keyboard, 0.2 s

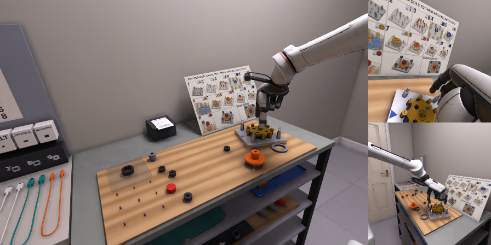R 298 357 757, -10 99 3, 23 -1 97, 65, tips 22 7 177, 22 125 178, 9 62 103, -14 58 88, -31 57 80. Base. Camera 1257, -3 42 91, 100 8 0

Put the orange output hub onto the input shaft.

> ring 0 0 1 little 1 -1 1
